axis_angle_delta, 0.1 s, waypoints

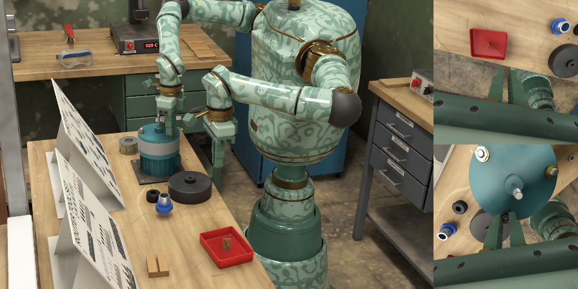R 431 22 165, -1 0 -100, -56 -83 0, 12. L 393 386 241, 0 0 -100, 3 -100 0, 10. Base. Camera 822 1706 979, -27 -85 -45, -96 29 4

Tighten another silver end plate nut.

right position: 0.0 0.1 0.1; rotation: -0.13 -0.24 0.96 1.1; gripper: 0.0
left position: 0.0 0.0 0.0; rotation: 0.22 -0.96 0.17 0.4; gripper: 1.0
base: 0.0 0.0 0.0
